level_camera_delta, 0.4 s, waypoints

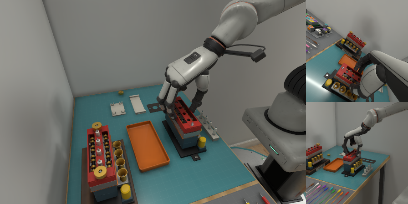R 97 344 427, -2 100 -1, -95 -2 -31, 48, tips 21 31 176, 33 100 178, 9 100 178, -14 61 80, -31 59 72. Base. Camera 462, 1 59 81, 100 -1 0

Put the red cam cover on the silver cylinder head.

R500504501500500500485t502530493i498486497m499484495r500500500l501500500 B500500500
